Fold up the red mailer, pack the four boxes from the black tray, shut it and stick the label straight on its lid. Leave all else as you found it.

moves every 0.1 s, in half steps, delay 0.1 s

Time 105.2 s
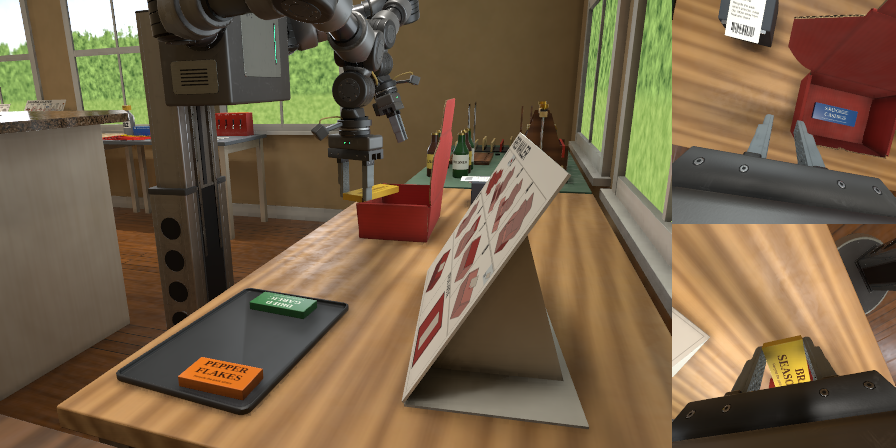C515 R513557512500600500420500561051e498461464 L546539601532594489468500405030e551443653

R584488621500446500500e574490623
R577496612502462500500e557500616
R573492601502482498500e544496602
R552510578
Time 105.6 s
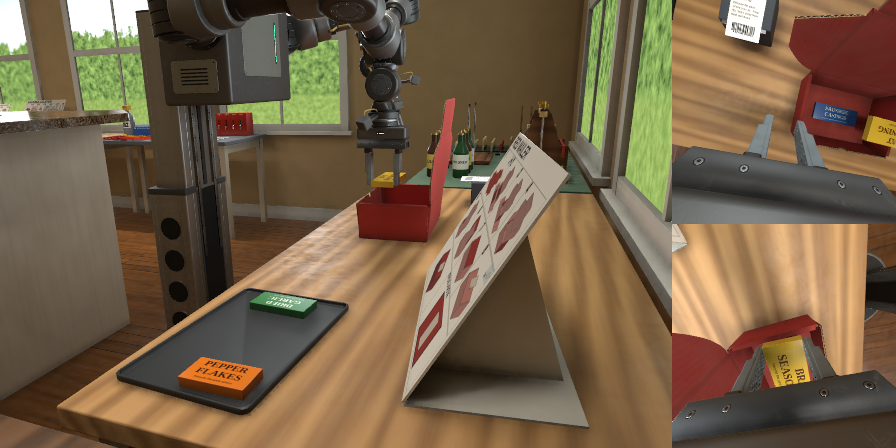C515 R529555535499600500406499533051e510460487 L546539601532594489468500405030e552443653

R540514556
R519518529
hold
hold
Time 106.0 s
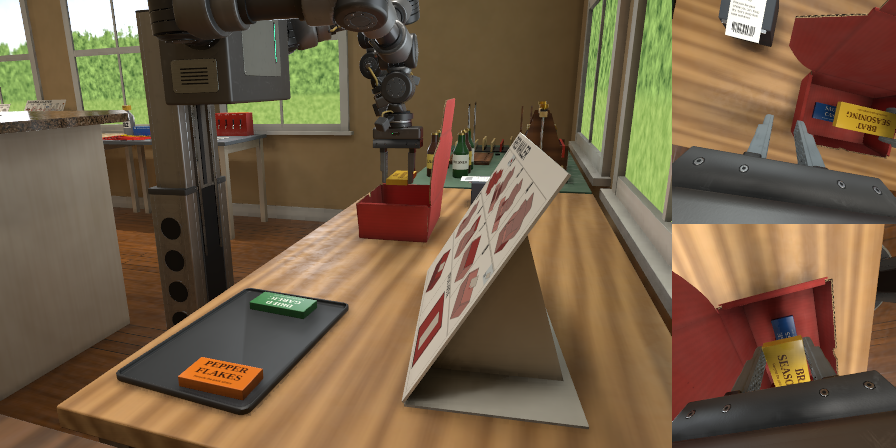C515 R536558545500600500405500532051e513462496 L546539602532594489468500405030e552443653

hold
hold
R500530500
R500560498
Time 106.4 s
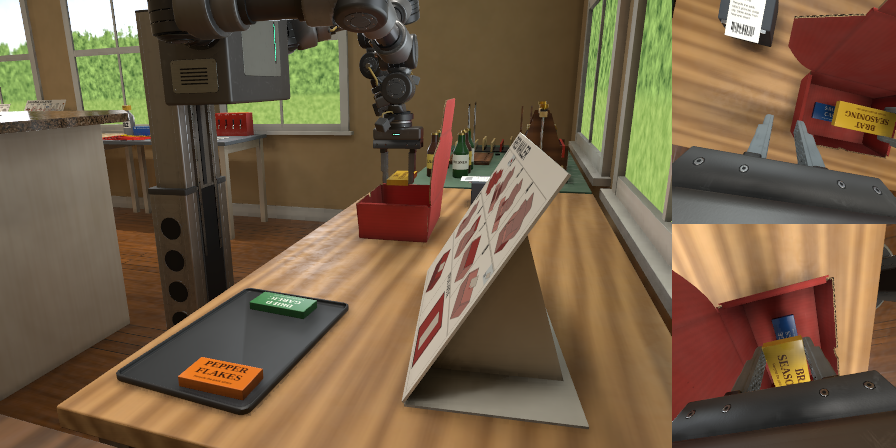C515 R536558545500600500405500532051e513463496 L546538601532594489468500405030e552443653

R497582496
R500578498
R500578500
R500572500
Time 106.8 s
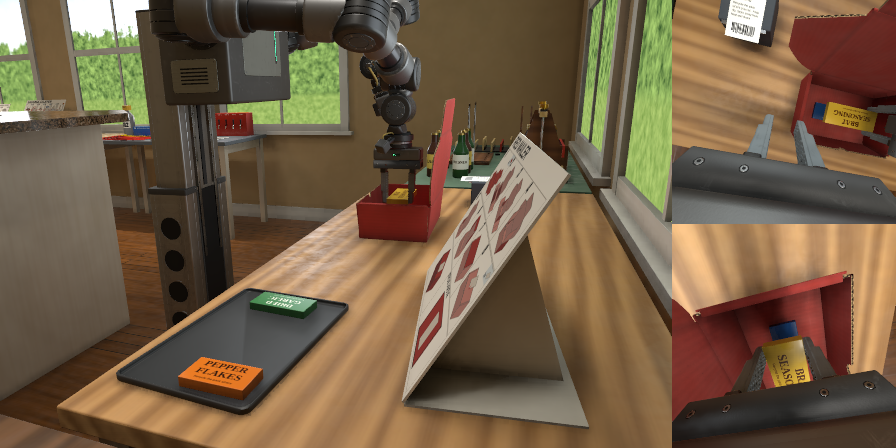C515 R536573545499600500405499532051e513475498 L546538601532594489468500405030e552443653

R498556500e498534511
R500532500500500498517
R500512500
hold
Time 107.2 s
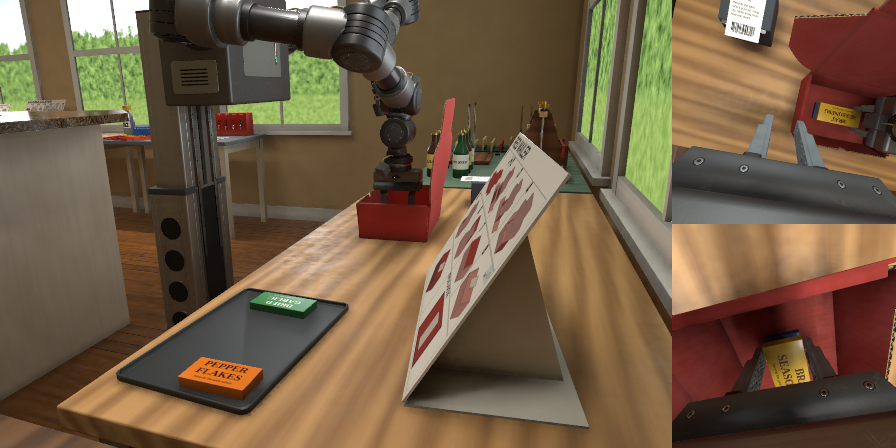C515 R536583545500600500405500532055e512480500 L546539601532594489468500405030e552443653

hold
R500500500
hold
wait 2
R500474500
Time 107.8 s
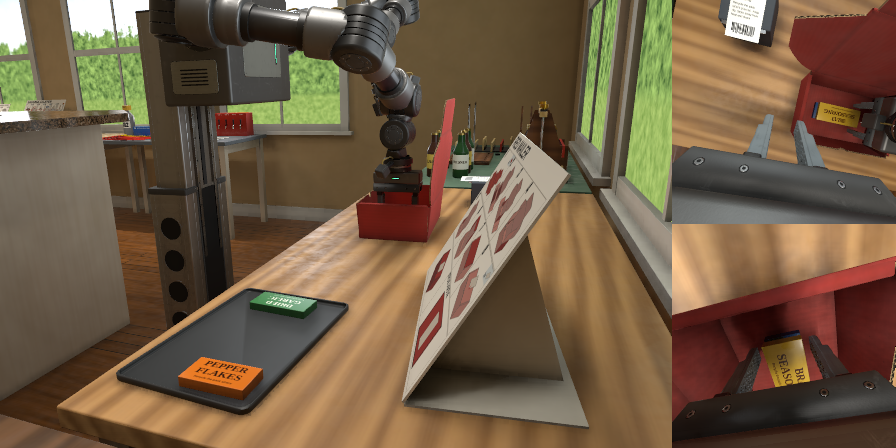C515 R536583545500600500405500532068e512480500 L546538601532594489468500405030e552443653

R500448500
R500420500
R495412495
R482414469500510502500
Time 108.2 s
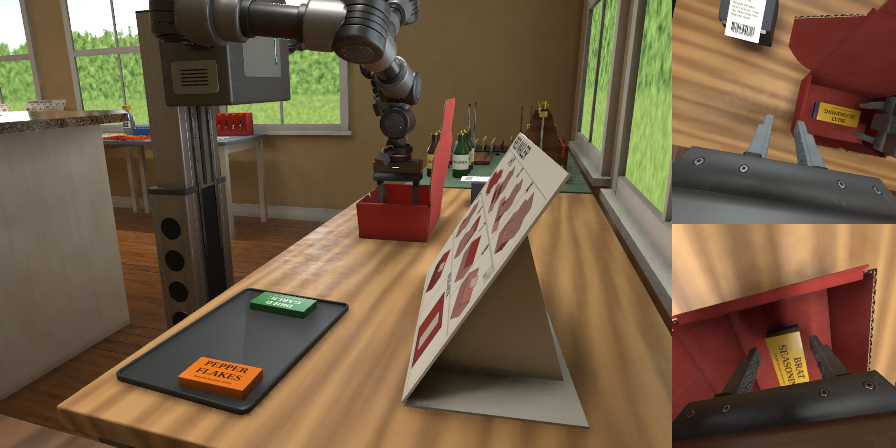C515 R536572545501600500405501532068e513471497 L546538601532594489468500405030e552443653

R464430435500524502500e478446423
R446458402500540502500e463466395
R435480382500554500500e448486379
R429496374500560500500e435502373
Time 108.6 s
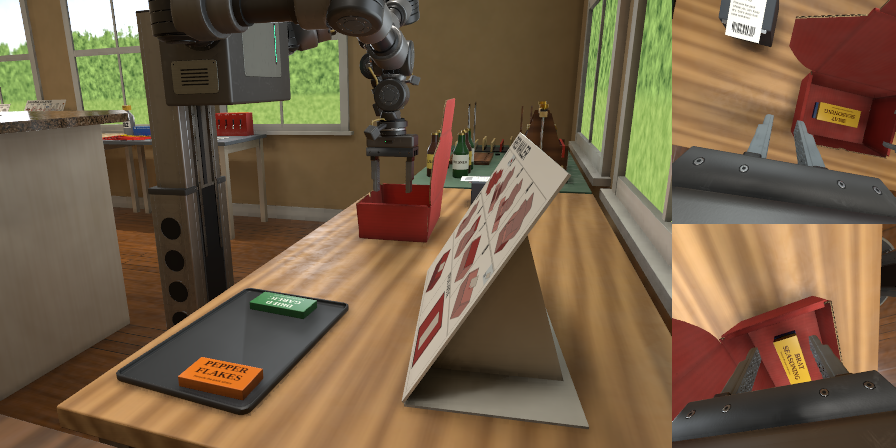C515 R529560531500600500413500549068e506464478 L546539602532594489468500405030e552443653

R429500372500562502500e426502377
R429502374500562502500e416500383
R429502374500562500500
R427506373500562500500
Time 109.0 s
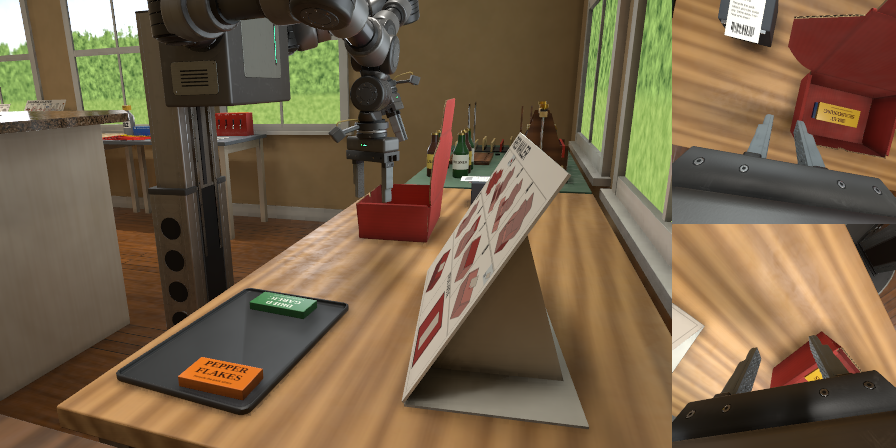C515 R515560506500600500442500581068e489464454 L546538601532594489468500405030e552443653

R429506374500560502500
R431506374500560502500
R432504376500560500504e375494424
R431504374500562500500
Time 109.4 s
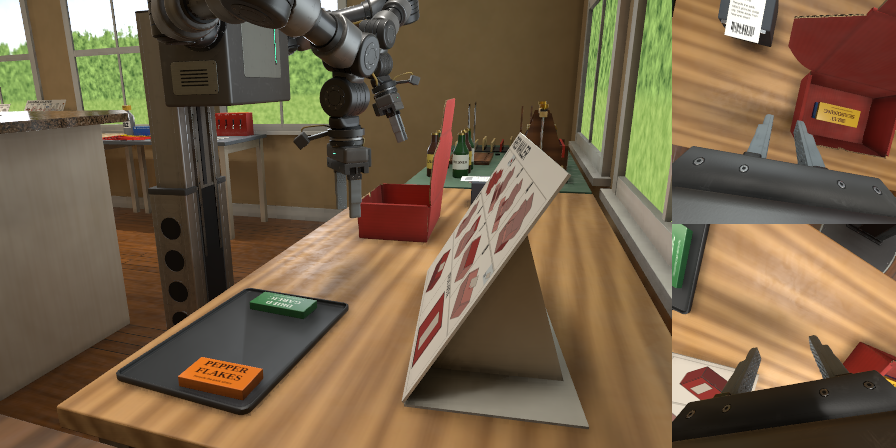C515 R501561481500600500480500598068e465465436 L546538601532594489468500405030e552443653

R432504376500562500500
R430506376500560500500
R432506378498558500500
R437508385498548500500
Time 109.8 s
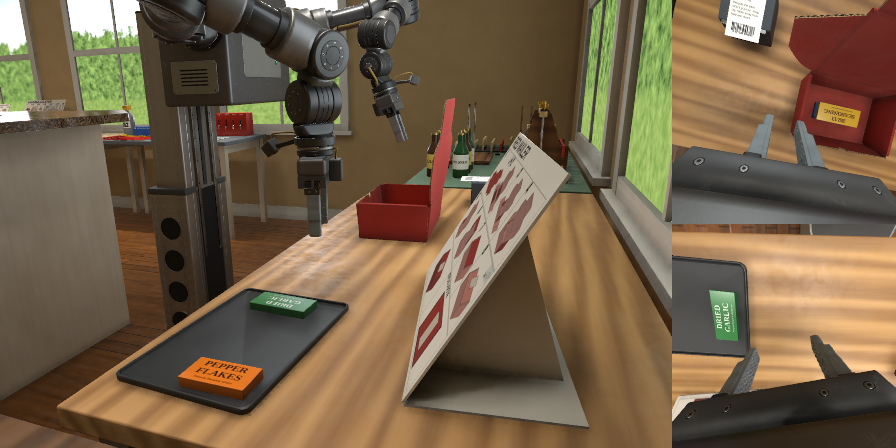C515 R487562456501600501522499598072e438465426 L546538601532594489468500405030e552443653

R446510402500536502500
R459518426500520502500
R471526450e467502498
R486520476
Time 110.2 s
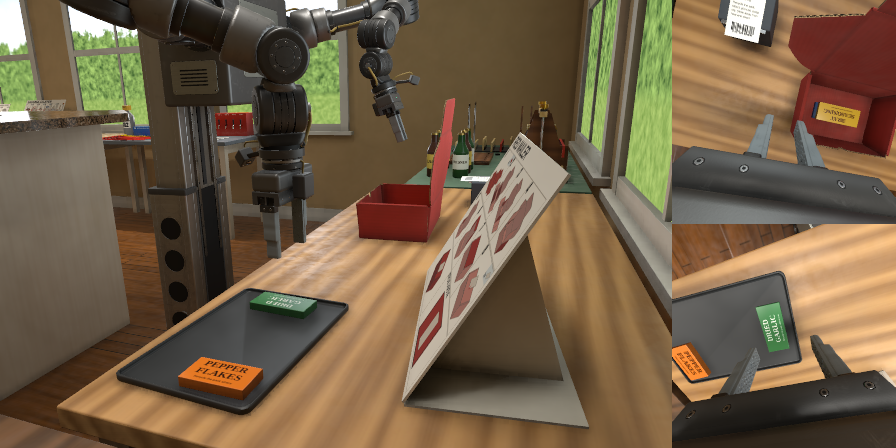C515 R477565438500600501543499590072e425466425 L546538601532594489468500405030e552443653

R496508490
hold
R500500500
hold
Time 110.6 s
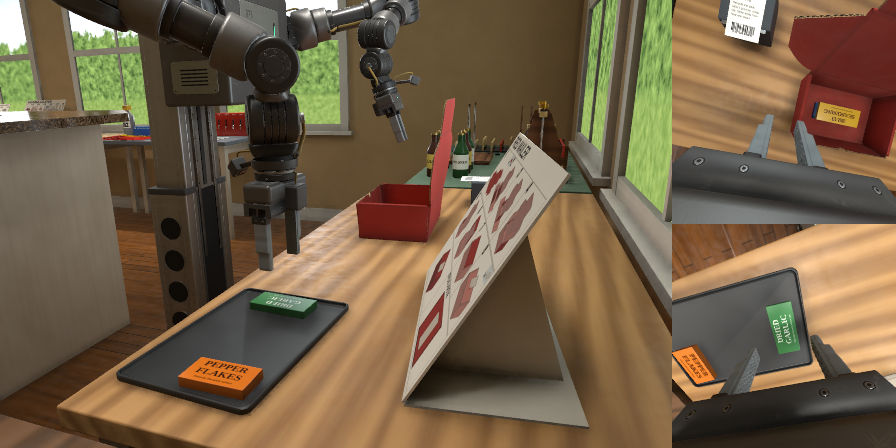C515 R476567436500600500543500591072e425466425 L546538601532594489468500405030e552443653

R500520500
R502556502
R502582502
R500584502
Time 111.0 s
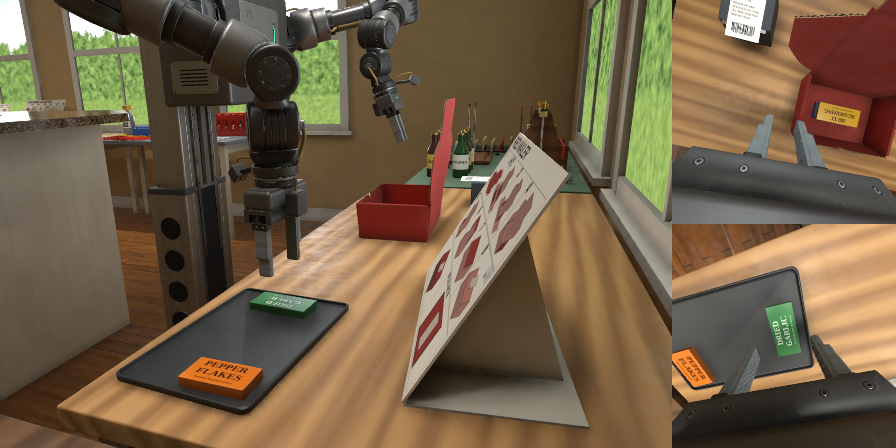C515 R476574436500600500543500590072e429470425 L546538601533594489468500405030e552443653

R500564500
R500538500
R500516500
hold
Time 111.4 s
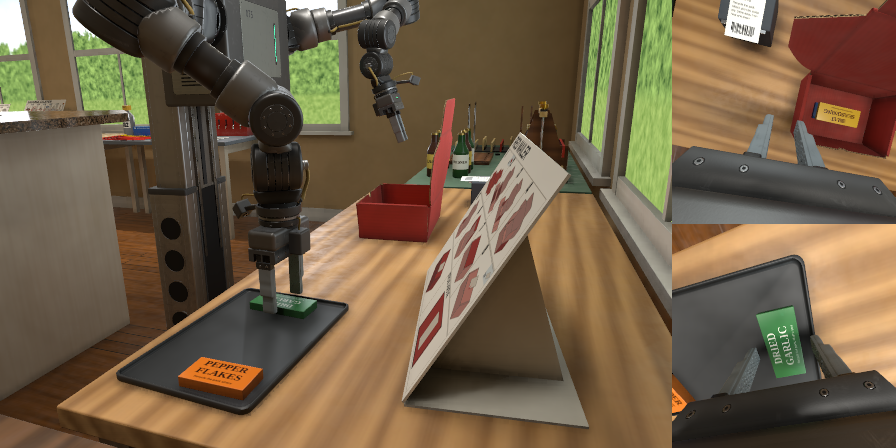C515 R476585436499600500542500591072e432474426 L546538601532594489468500405030e552443653

hold
hold
R500500500500500498462
hold
hold
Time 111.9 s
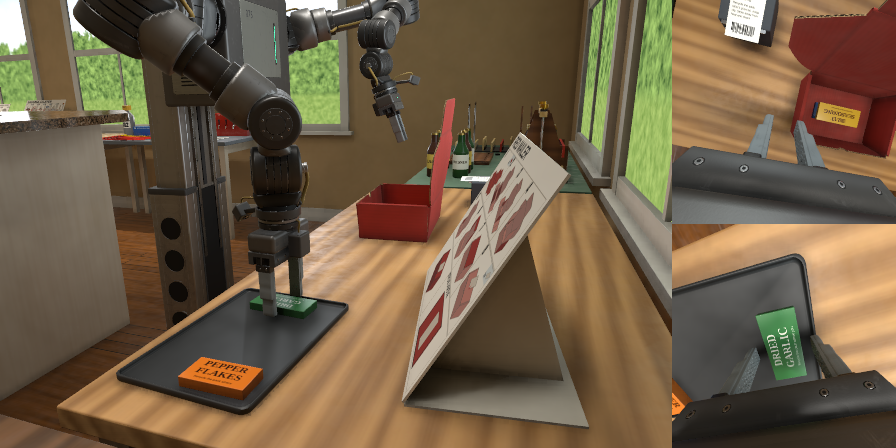C515 R476585436500600500542500591068e432474426 L546538601532594489468500405030e552443653

hold
hold
hold
hold
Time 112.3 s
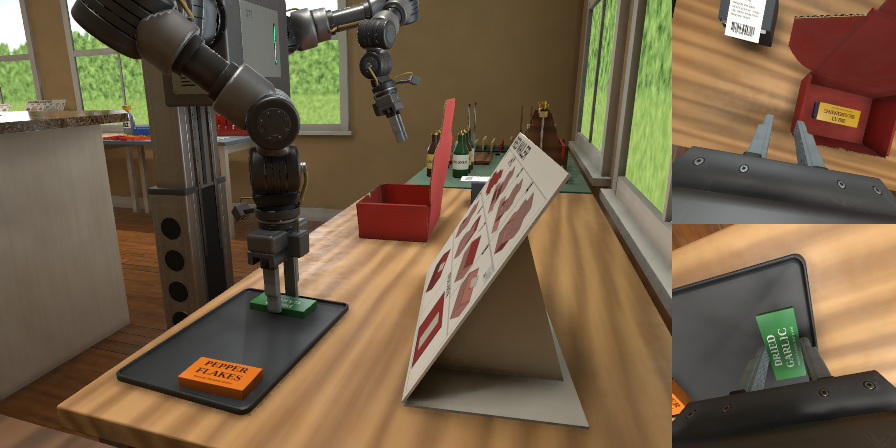C515 R476585436501600500542500591044e432474426 L546538601532594489468500405030e552443653

hold
R507466515e500482498
R516434534500496500500e504466497
R539426570500482500500e529470501
R554442602500466502500e571482510
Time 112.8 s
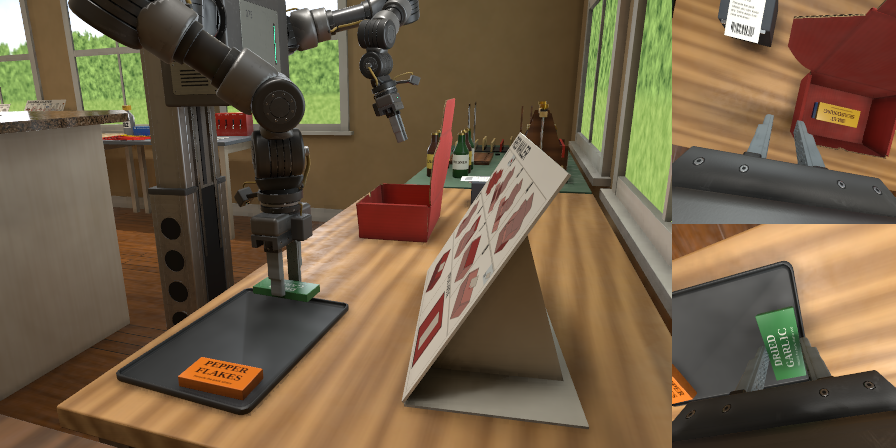C515 R479576442501600500539500592044e433470426 L546538601533594489468500405030e552443653

R567454626500450502500e605488520
R569460630500442502500e619490530
R569462630500438500500e627490543
R568464630500436500500e633484554
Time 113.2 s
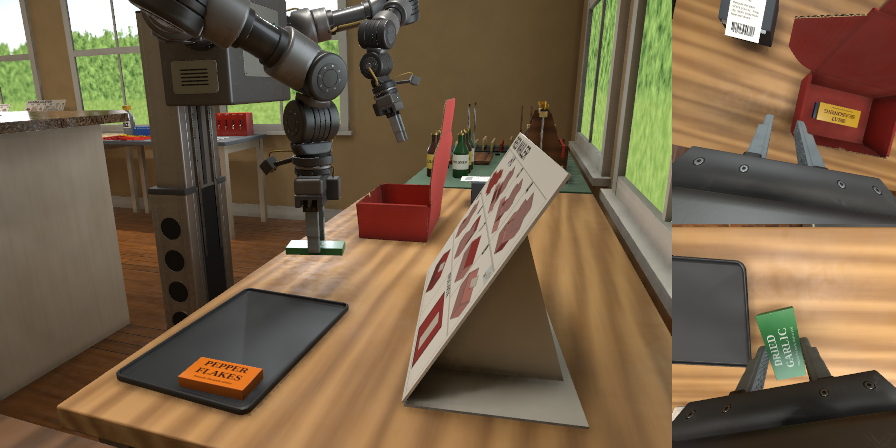C515 R493568467500600500502500600044e455467431 L546539601532594489468500405030e552443653

R567464628500438500500
R568466630500438500500
R570468632500438500500
R568472630500438500500e616482595
